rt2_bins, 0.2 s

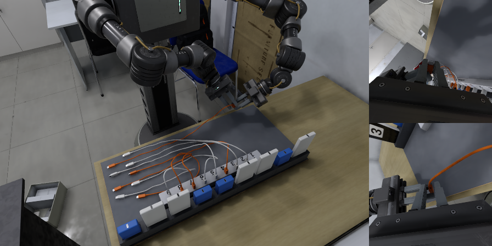R 474 133 865, 54 39 -74, -28 -75 -60, 20. L 474 156 850, -29 -75 -60, 93 -5 -38, 15. Base. Camera 1014 -352 1529, -61 29 -74, 47 88 -5

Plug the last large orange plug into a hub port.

0 128 128 128 128 128 128 255 128 128 128 128 128 128 255 128 128 128
